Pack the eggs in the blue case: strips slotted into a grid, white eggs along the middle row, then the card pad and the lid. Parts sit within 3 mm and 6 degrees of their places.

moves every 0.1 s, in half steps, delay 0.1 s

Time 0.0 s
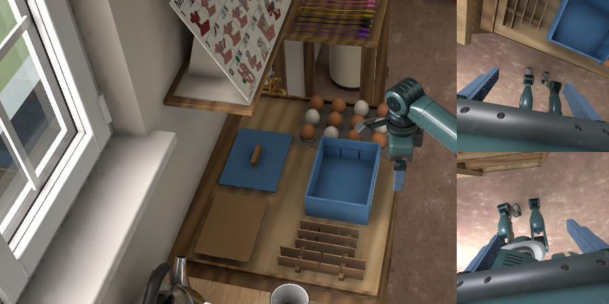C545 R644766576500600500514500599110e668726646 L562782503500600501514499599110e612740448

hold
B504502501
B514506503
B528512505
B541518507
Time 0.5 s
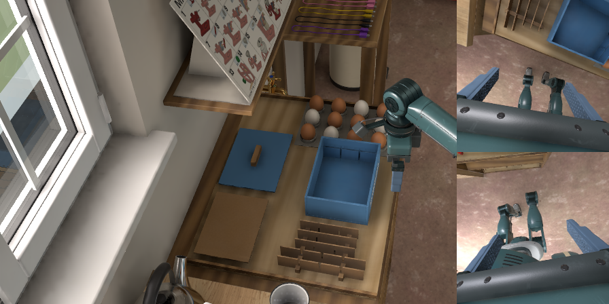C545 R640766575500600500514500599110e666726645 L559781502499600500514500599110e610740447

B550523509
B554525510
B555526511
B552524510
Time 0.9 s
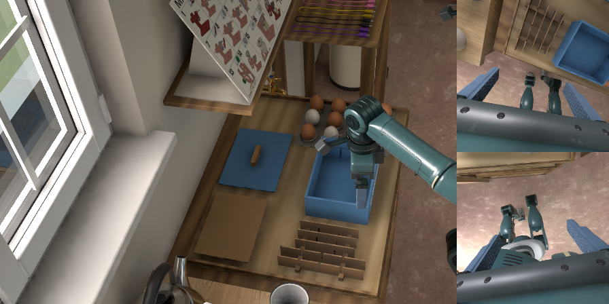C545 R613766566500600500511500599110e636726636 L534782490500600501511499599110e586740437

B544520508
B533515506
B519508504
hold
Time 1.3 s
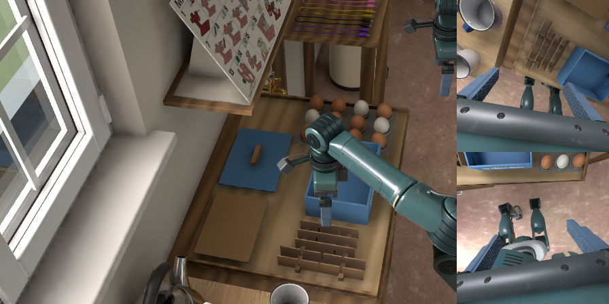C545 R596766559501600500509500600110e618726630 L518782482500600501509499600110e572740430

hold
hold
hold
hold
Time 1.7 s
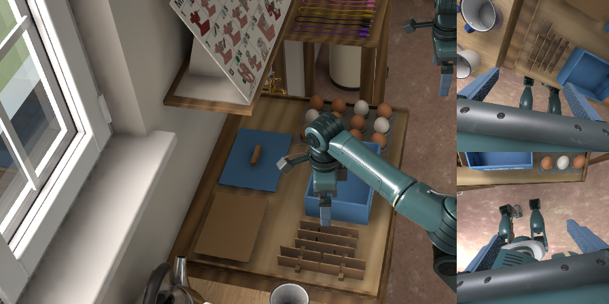C545 R597766560500600500509500600110e618726631 L519782482500600501509499600110e572740430

hold
hold
E496504
E480518
E463534
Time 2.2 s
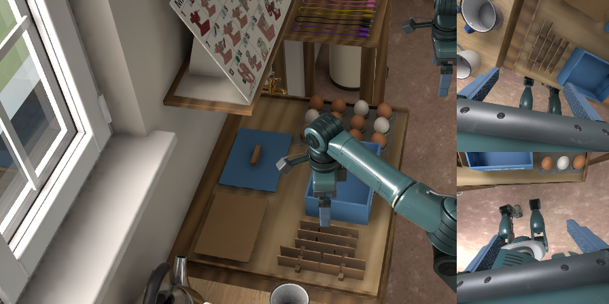C545 R597766560500600500509500600110e618726631 L519782482500600501509499600110e572740430

E457539
hold
hold
hold
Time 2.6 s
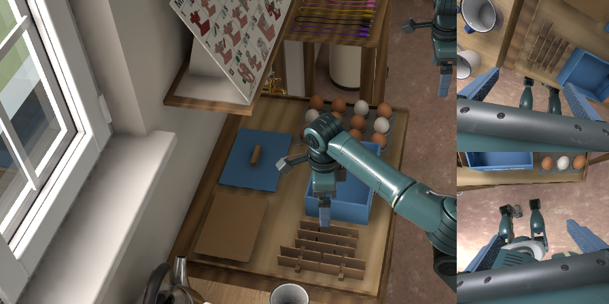C545 R597766560500600500509500600110e618726631 L519782482500600501509499600110e572740430

hold
hold
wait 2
R495510510500502500460 L501514502500502500460
R486522523500502500460 L500534506500504500460
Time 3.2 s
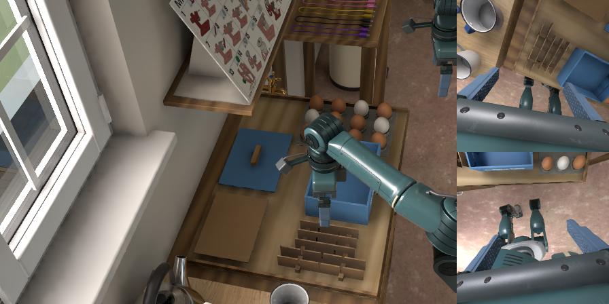C545 R597766560500600500509500600110e618727631 L519782482500600501509499600110e572740430

R475538543500504500460 L499564513500508500460
R465552560500506500460 L499586517500512500460
R460562570500508500462 L501600518500514500460
R458564572500508500500e524558541 L501604518500514500460e485538504
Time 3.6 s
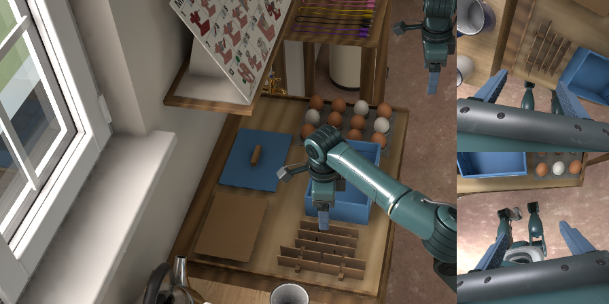C545 R591775570500600500513500599078e620738639 L519797485500600500516500599074e569747430

R457566575500508500500 L499606519500514500460
R457566575501508502500 L499604519500514500461
R457566573502508501500 L500602515500512500500
R457564573502506499500 L500596508
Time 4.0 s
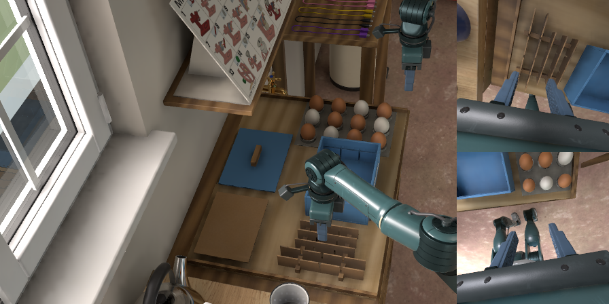C545 R581789586500600499519501598053e625750646 L519819489500600500526500597038e566756432

R457564573500508500500 L501574504
R457564573501508502500 L501548502
R458564572502508501500 L500522500
R461558565502506501500e512518507
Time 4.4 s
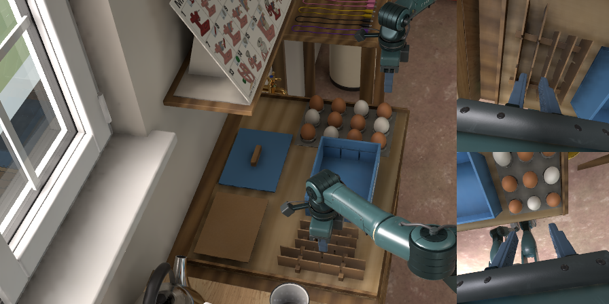C545 R573802599501600499524500597053e629757649 L519833490500600500527500596022e564761432

R469544551501506502500
R480528533
R490514515
R497504505
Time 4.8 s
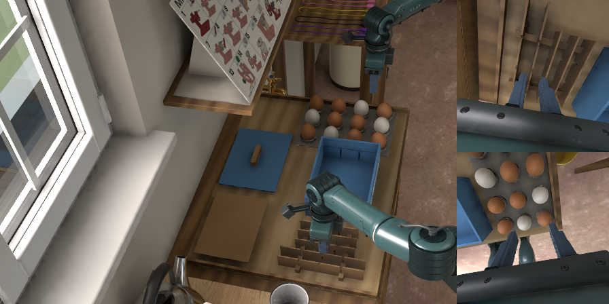C545 R566812610500600500528500596053e631761650 L519834489500600500527500596022e564762432

hold
hold
hold
hold
L494514500500502500500
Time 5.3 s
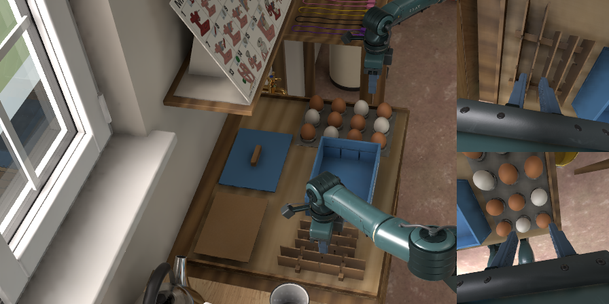C545 R566812611500600500528500596053e631761650 L519833489500600500527500596022e564762432

L489530499
L491544498e495514510
L498548499
L500544500
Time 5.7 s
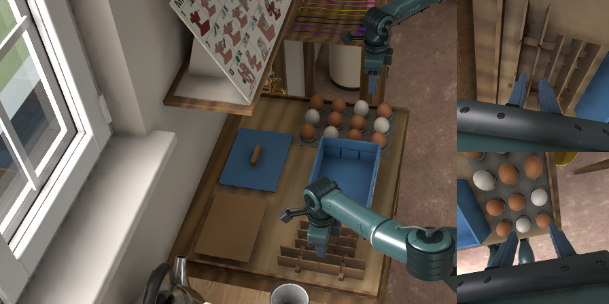C545 R566812610500600500528500596053e631760650 L517840489500600500528500596022e563765434

L500534500
L500518500
hold
hold
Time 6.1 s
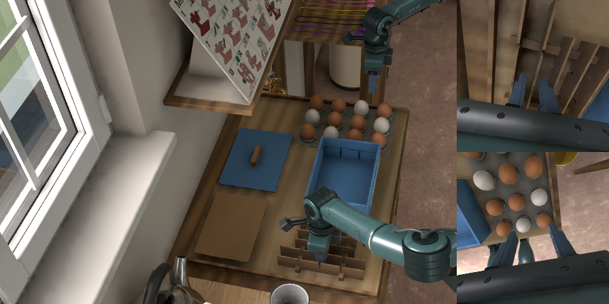C545 R566812610500600500528500596053e631760650 L518846489500600500528500596022e563767435

L500500500500500500478
hold
hold
hold
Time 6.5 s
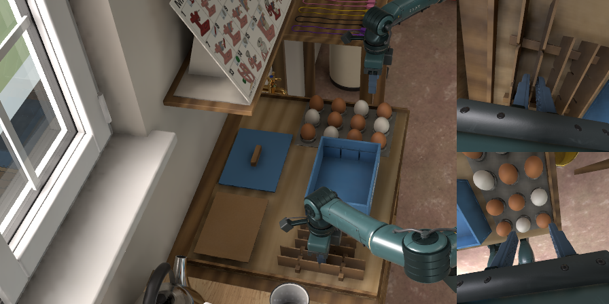C545 R566812610500600500528500596053e631760650 L518846489500600500528500596004e563767435

L500498500
L500488500
L500472500
L500446500
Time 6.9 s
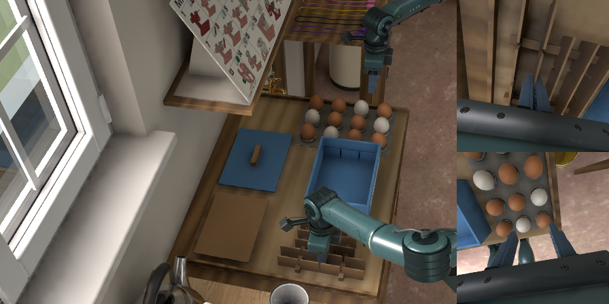C545 R566812610500600500528500596053e631760650 L518845489500600500528500596002e563766434

L501426502
L504422513500496500500
L505434526500490500500
L507440531500488500500
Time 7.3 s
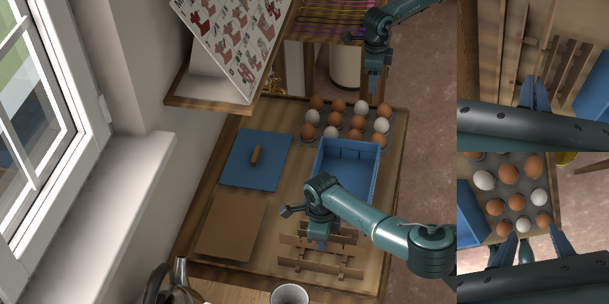C545 R566812610500600500528500596053e631760650 L518830491500600500526500597002e564759434

L508444533500486500500
L512464542500478500500
L513488552500468500500e491484540
L515500558500462500500
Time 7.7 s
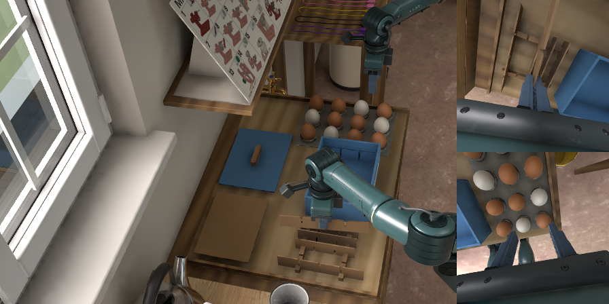C545 R566812610500600500528500596053e631760650 L520821499500600500513500599002e563755440

L515502560500460500500
L515502558500462500500
L515502560500462500500
L515500558500462500500
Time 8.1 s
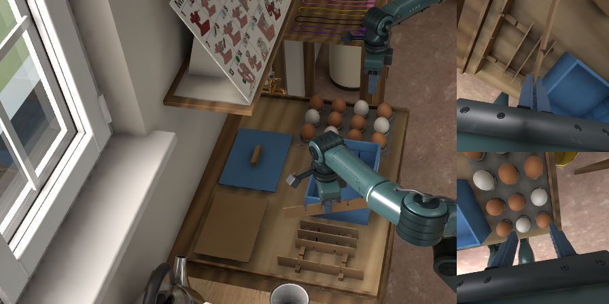C545 R566812610500600500528500596053e631760650 L523821512500600500484500599002e561754450

L515500558500460500500
L515500558502462499500
L517502560502462499500
L515502558500462500500
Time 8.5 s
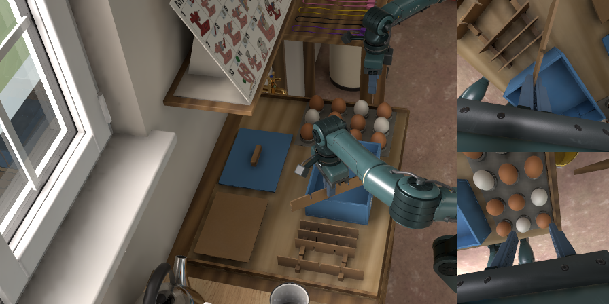C545 R566812610500600500528500596053e631760650 L526821523500600500460500592002e560754458

L514502556500462500500
L514500556500462500500e505492555
L515500558501462502500
L514500556501462502500
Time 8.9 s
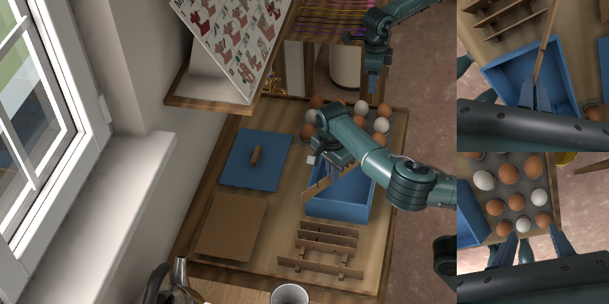C545 R566812610500600500528500596053e631760650 L529821536500600500433500574002e561753472

L513500552500464500500
L510500541500474500500
L508500527500482500500
L503500512
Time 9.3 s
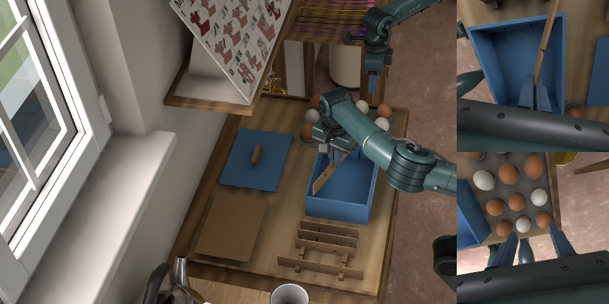C545 R566812611500600500528500596053e631760650 L532821547500600500418500558002e563753480

L501500504
hold
hold
L493518512500490500500
L488536524502482499500
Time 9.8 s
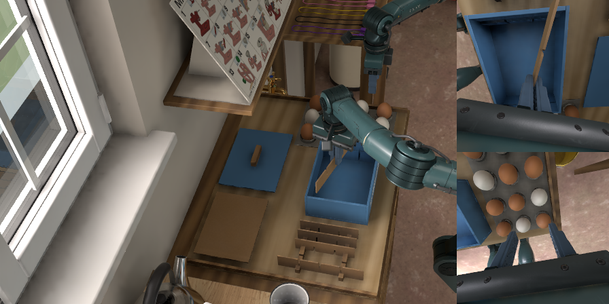C545 R566812610500600500528500596053e631760650 L532821548500600500417500555002e563755482

L492540521502482499500
L496534507500484500500
L500528500500478500500
L500526500500472500500
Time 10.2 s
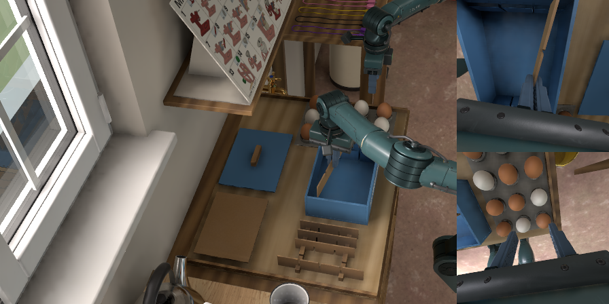C545 R566812610500600500528500596053e631760650 L530829551501600500410500543002e563759485

L500524500500474500500
L500520500500484500500
L500514500500492500500
L500510500
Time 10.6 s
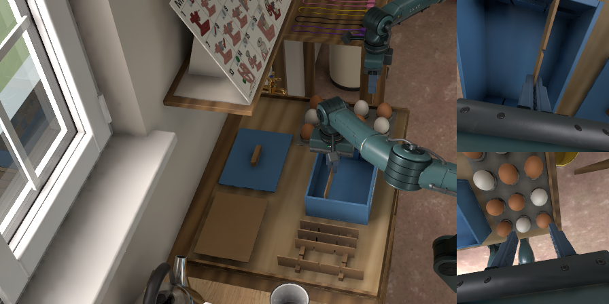C545 R566812610500600500528500596053e631760650 L530834551501600501404501529002e563761486

L502506499
hold
L504504499
L506504498
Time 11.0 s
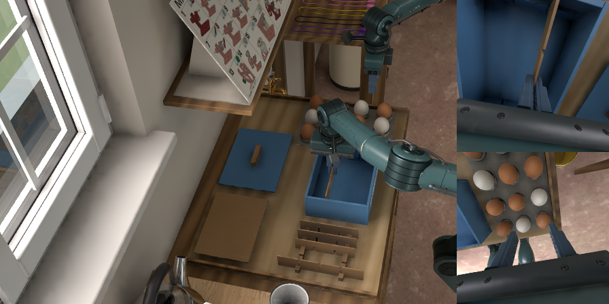C545 R566812610500600500528500596053e631760650 L531834551500600501404500528002e563761485

L508504498
L506506498
L500506500
L498506501
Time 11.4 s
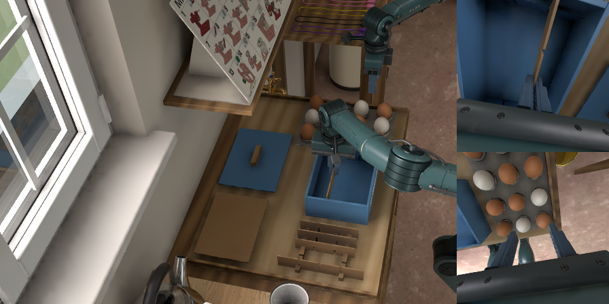C545 R566812610500600500528500596053e631760650 L531835551500600501404500528002e563762485

hold
hold
hold
L498510501
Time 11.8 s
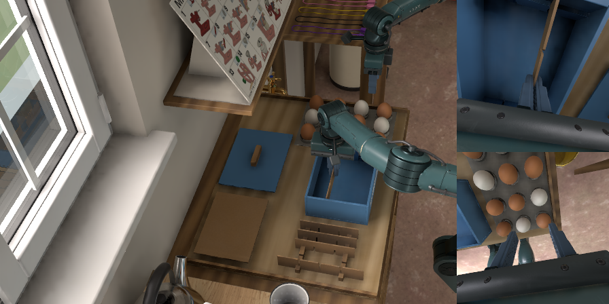C545 R566812610500600500528500596053e631760650 L531836551501600501404501528002e563762485

L500522500
L501538502
L501544502
L501534502
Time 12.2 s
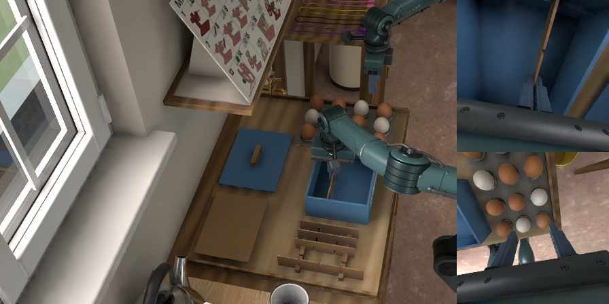C545 R566812610500600500528500596053e631760650 L531843551501600500404501528002e563766486

L498516501500500500512
L498506501
hold
hold
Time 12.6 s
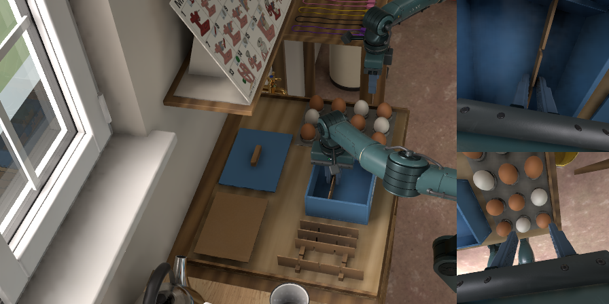C545 R566812611500600500528500596053e631760650 L531845551501600500404501528014e563768487

L500498500
L500488500
L500476500
L500456500
